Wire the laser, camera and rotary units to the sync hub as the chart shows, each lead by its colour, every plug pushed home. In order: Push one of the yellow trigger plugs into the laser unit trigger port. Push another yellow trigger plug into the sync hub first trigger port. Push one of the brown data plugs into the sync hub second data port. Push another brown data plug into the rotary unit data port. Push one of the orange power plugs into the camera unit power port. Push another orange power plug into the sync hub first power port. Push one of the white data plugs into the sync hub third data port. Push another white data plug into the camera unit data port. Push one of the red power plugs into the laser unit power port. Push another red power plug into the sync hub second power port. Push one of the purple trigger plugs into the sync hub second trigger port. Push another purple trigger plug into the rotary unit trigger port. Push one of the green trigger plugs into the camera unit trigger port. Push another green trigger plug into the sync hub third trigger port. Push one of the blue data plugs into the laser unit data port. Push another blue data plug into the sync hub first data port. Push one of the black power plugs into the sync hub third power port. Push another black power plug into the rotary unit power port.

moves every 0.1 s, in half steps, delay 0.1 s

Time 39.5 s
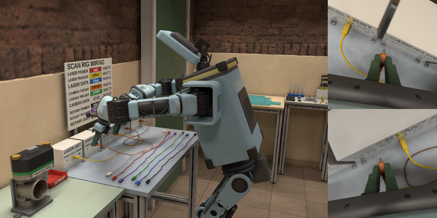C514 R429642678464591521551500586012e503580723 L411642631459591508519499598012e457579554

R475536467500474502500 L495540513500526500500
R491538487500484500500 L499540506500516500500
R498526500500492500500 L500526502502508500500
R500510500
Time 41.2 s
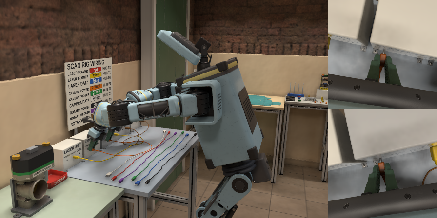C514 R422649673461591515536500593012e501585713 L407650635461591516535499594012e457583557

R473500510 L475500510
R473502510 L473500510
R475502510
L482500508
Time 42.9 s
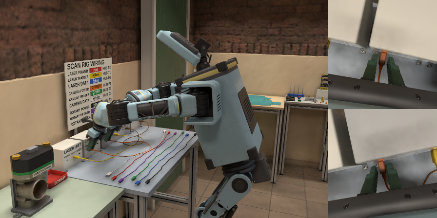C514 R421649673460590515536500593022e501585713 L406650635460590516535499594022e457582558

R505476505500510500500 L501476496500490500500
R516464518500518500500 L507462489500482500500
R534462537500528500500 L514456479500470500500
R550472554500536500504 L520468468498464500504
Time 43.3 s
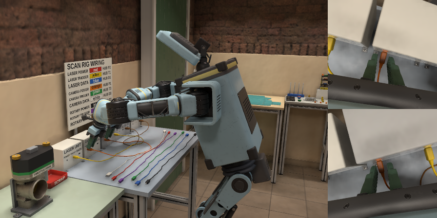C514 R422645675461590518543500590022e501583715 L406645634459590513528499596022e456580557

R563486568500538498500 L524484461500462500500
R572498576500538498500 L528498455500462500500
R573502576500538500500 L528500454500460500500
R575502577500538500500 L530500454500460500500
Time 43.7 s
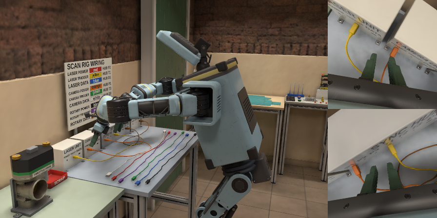C514 R435641689467590528565500576022e506579729 L411641626458591501501499600026e457578553

R575502577500538498500 L530500456498462500500
R575502577500538498500 L530500456498462500500
R576502575500538498500 L532500456500462498500
R576502575500540498500 L532500455500462498500
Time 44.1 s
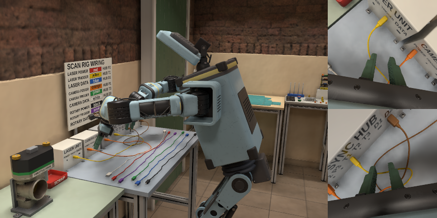C514 R450641705476590535584501555026e514579743 L418641617459591489472499596026e459579549

R576502575500540498500 L532500455500462500500
R576502575499538498500 L530502456500462500500e508498484
R576500575499538498500 L532502456498462500500e508498484
R576500575500538498500 L534500455498460500500e509500482
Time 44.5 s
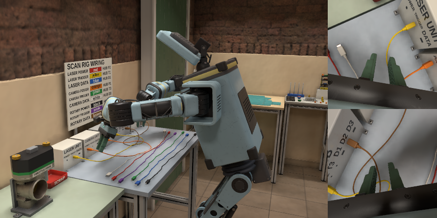C514 R466641721487591540596501529026e525579756 L424641607464591479446499584026e461579544

R574502573500538498500 L534502455500462500500e509502480
R574500573500538500500 L532500456500462500500
R574498573500538500500 L532502456500462500500
R574504573502538499500 L531508458498462500500
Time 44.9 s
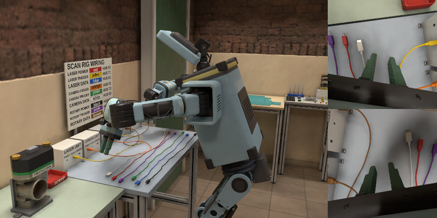C514 R483641737499591542600501501026e539579767 L432641597472591469424499565026e463579540

R573514572502538499500 L534516457499462498500
R563520561500534500500 L530522464500466500500
R548522545500528500500 L522524470500470500500
R530518528500518498500 L513518483500480500500
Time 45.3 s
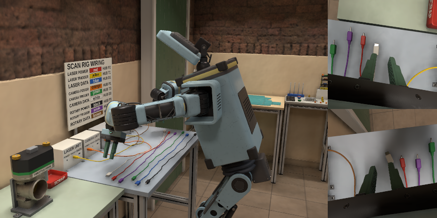C514 R498644752510591541597501474026e554580774 L438644589482591462409500542026e466581535

R512510511500508498500
hold
L500500500
hold
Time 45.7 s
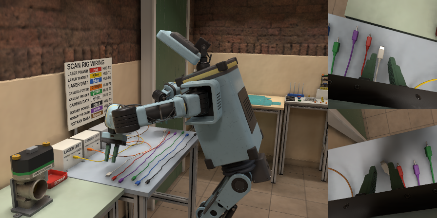C514 R501646756514591540594500466026e557581775 L440647586485591461406500534026e466582534

R500500500500498500500 L500502500
R500504500500494500500 L500506498
R500510500500488500500 L499516496500498500500
R500518498500480500500 L500526494
R503524497500476500500 L500534494
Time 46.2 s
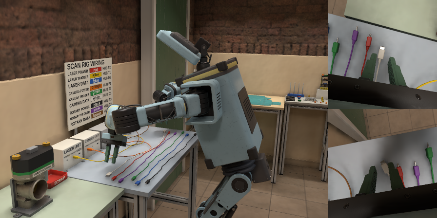C514 R501647756512590541595500470026e558581775 L440648586486591461406499534026e467583534

R503526497500474500500 L498540491500498500500
R501530496500474502500 L498542491
R501540494500478502500 L498538493
R503542497500486500500e500506500 L499528496
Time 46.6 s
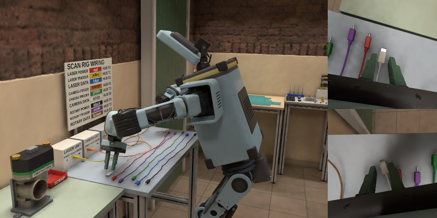C514 R502653755504591542599501489026e560583776 L440657584486591460405500532026e467586534

R500536498e494506499 L501520496
R499520498 L499510498
R500510498
hold
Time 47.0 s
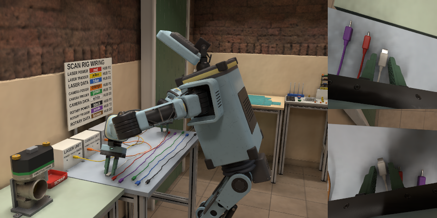C514 R502660754502590543600500495026e559585775 L440661583486591460405500532026e467588534

hold
R500500500500500500474 L500500500500500498474
hold
L500500500500500500500
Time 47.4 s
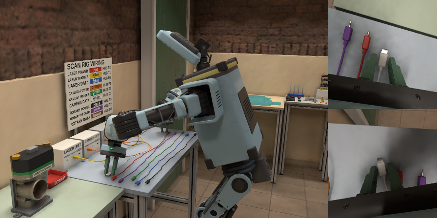C514 R502661754502590543600501495016e559585775 L440661583487591461405500532025e467588534

hold
hold
hold
R496482499500494500500 L499484504500506500500
R492464498500488500500 L496466509500514500500
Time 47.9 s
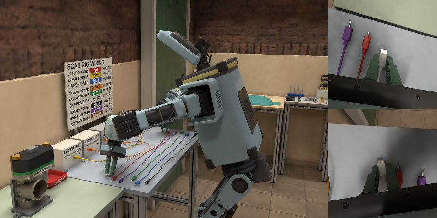C514 R502661754502590543600501495016e559585775 L440661583487591461405500532016e467588534

R484450496500482500500 L493450521500524500500e493470504
R475444494500476500500 L489442534500532500500e489470512
R465442493500474500500 L484440547500534500500
R459446490500472500500 L482446553500536500500
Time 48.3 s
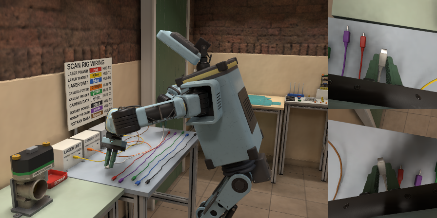C514 R499651753496590543600501508016e560581776 L438651588480591464412500548016e466583535

R456460487500472500500 L481458559500536500500
R454474486500472500500 L480470563500536500500
R452488488500472500500 L479484565500536500500
R452496488500472500500 L479494565500536500500
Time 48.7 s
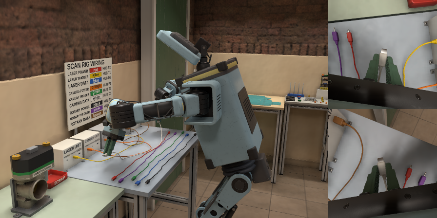C514 R490642751487590541596500529016e557577775 L434642600471591470428500569016e462580541

R452500486500470500500 L481500565500536500500
R452500486500470502500 L481502565500536500500
R454500486500472502500 L481500565502536500500
R454500486500472500500 L481500567502536500500
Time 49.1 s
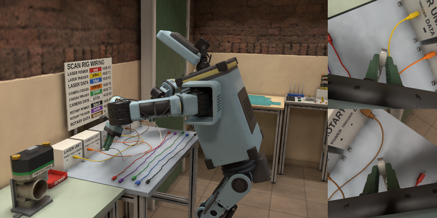C514 R479641748479590537587500549016e551577773 L430641614464591479449500586016e458579550

R452500486500472500500 L483500568500538500500
R452500486500472500500 L483500566500538500500
R454500484500472500500e480492491 L481500565502536500500
R454500484500472502500 L481500565502536500500
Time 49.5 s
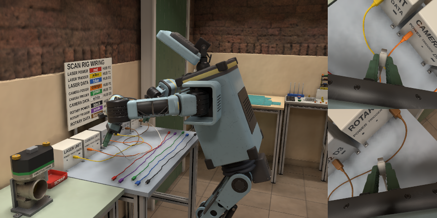C514 R469641745472590532575500566016e547577771 L426641629460591489475500597016e456579559

R454500486500472502500 L483500566500536500500
R454502486498472500500 L483500566500536500500
R454498484500472500500 L483500568502536500500
R456502485500472500500 L484502564502536500500
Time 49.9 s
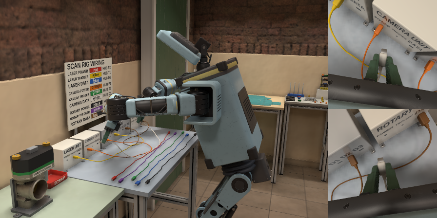C514 R459641742466590525560500580016e542577769 L422641643459591501501500600016e455579567

R462514486500472500500 L488516555500536500500
R471526491500472500500 L491530543500534500500
R483536494500478502500 L496542526500528500500
R495538497500488502500 L499540510502518500500e501512502
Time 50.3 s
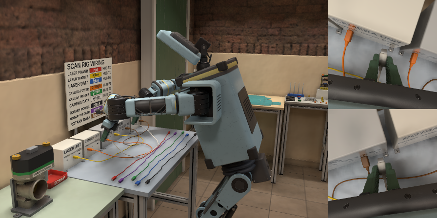C514 R451644739462591518542500591016e538578766 L419645655460591512528500596016e454581574

R500526498500494500500 L500526502e500506500
hold
R500500500 L500500498500500500500
L500498500
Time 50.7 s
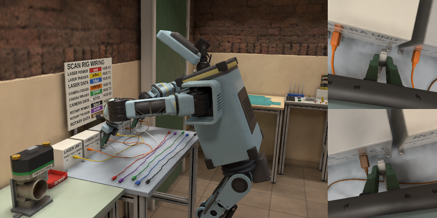C514 R450650738460590515536500593016e538581766 L419651656461591516535499594016e454583574

hold
hold
R494500500 L496500501
R489500503 L491500502
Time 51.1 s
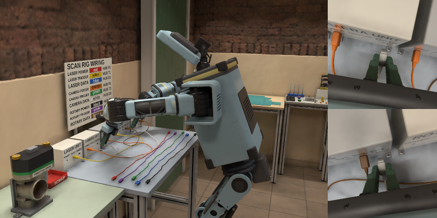C514 R450649738460590515536500593016e538581766 L419650656461591516535499594016e454583574

R489502503 L489500503
R491502504 L489500503
R491500504 L491498504
R491498504 L491498504
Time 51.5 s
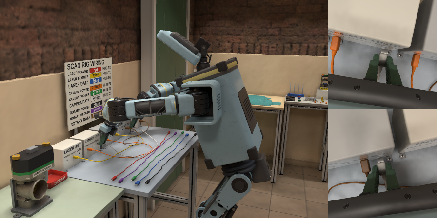C514 R448649739460590515536500593016e536581765 L417650657461591516535499594016e454583575

R491500504 L491500504
R486502505 L488502505
R482502508 L482502506
R477502509 L477502509
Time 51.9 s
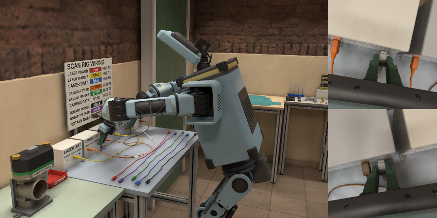C514 R446649739461591515536500593016e535581764 L415650658462591515535499594016e454583576

R475502510 L475502510
R472502512 L473502510
L480502507
hold
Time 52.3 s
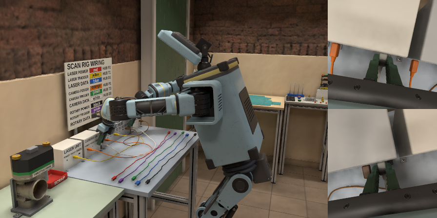C514 R445649740462591515536500593016e534581763 L414650658463592515536499593016e454583578

R479502509
hold
R482502508 L482502508
R493502504 L493502502
R502502500 L502502499
R504502499 L505502497
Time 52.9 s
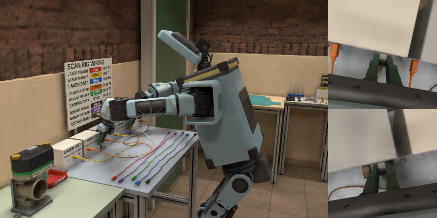C514 R445649740461591515536500593016e534581763 L414650658462591515536499593016e454583577

hold
hold
R502500499500500500510 L502502499498500500510
hold
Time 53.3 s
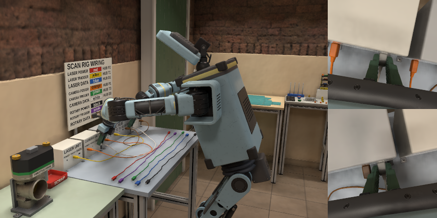C514 R445649740460590515536500593016e535581764 L414650658461590516536499593016e454583576

hold
R500500500
R500496502500502498500 L500496500500498500500
R502482500500506498500 L501480496500492500500
